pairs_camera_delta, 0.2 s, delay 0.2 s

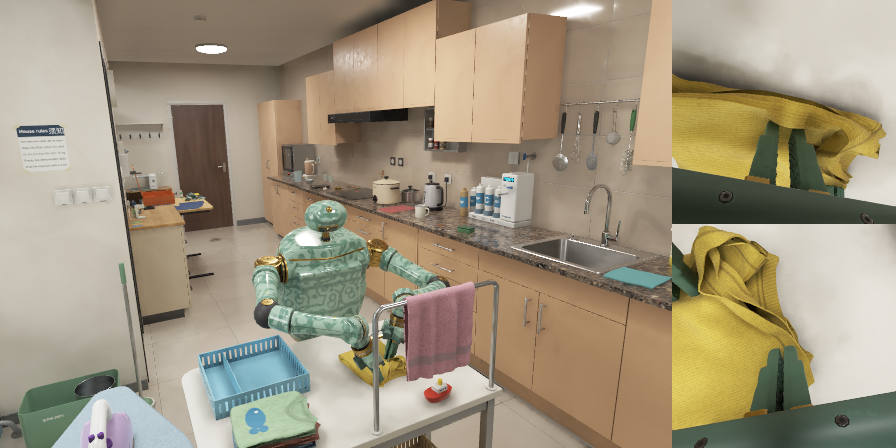R 139 496 1399, 40 83 38, 44 19 -88, 3. L 186 468 1512, -26 96 7, 44 18 -88, 12. Base. Camera 824, -3 -97 -22

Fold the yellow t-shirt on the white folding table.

R: position x=+2 y=+4 z=+1 grip=+4 | L: position x=-1 y=+3 z=+1 rotation rx=+0.1 ry=+0.0 rz=+0.1 grip=+1 | base forward=+0 left=+0 turn_left=+0.0
